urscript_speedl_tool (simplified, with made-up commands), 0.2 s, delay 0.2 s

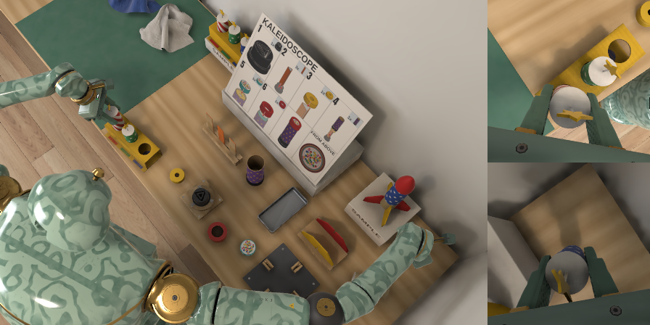R 467 1318 260, 33 94 12, 34 0 -94, 37. L -400 1291 661, 39 92 -3, -8 1 -100, 37. Base. Camera 1416, 0 93 36, 100 1 0

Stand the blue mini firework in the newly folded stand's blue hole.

right: speedl(in_tool([0.000, 0.000, 0.000, 0.00, 0.00, 0.00]), a=5)
right: rq_move(179)
left: speedl(in_tool([0.000, 0.000, 0.000, 0.00, 0.00, 0.00]), a=5)
left: rq_move(179)
set_base([0.000, 0.000, 0.00])
